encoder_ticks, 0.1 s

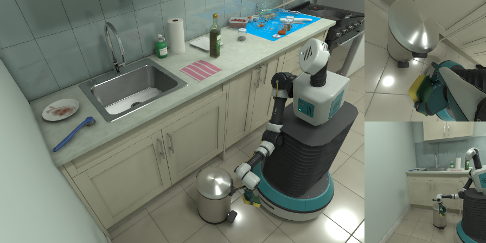R joints 41 -17 68 157 106 -65, 505 14 427, -2 44 -90, -40 -83 -39, 83, tips 19 14 125, 27 145 96, 4 78 126, -12 76 122, -28 99 105. Torso joints 100. Camera 1180 429 1709, -40 -63 -66, -80 59 -8
2515,1849,2822,3829,3256,1313,83,19,14,125,27,145,96,4,78,126,-12,76,122,-28,99,105,100

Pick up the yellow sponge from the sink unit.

2531,1851,2769,3825,3224,1350,67,18,18,124,27,146,95,4,75,125,-12,75,122,-28,99,106,100
